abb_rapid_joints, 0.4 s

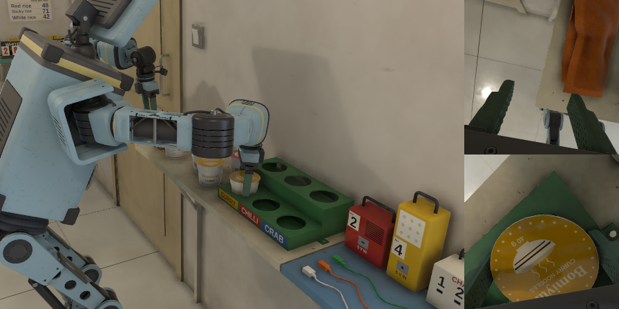R joints 127 63 -108 107 -83 82 70, 463 -341 58, -8 4 -100, 46 89 0, 100. L joints 132 62 -100 126 -88 86 -115, 427 269 123, 11 1 -99, 1 -100 0, 60. Torso joints 409. Base. Camera -281 -1426 692, 50 78 -38, 85 -53 3
T_ROB_R: MoveAbsJ [126.8,63.0,-107.6,107.3,-83.3,82.3,70.3], vmax, fine, tool0;
T_ROB_R: g_MoveTo 100.1;
T_ROB_L: MoveAbsJ [131.8,61.6,-100.5,126.1,-87.9,85.9,-115.5], vmax, fine, tool0;
T_ROB_L: g_MoveTo 59.8;
Set_torso [409.4];
Set_base [0.0,0.0,0.0];

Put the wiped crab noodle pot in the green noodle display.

T_ROB_R: MoveAbsJ [131.3,59.7,-102.6,107.7,-78.2,90.1,64.2], vmax, fine, tool0;
T_ROB_L: MoveAbsJ [131.8,61.6,-100.5,126.0,-87.9,85.8,-115.5], vmax, fine, tool0;
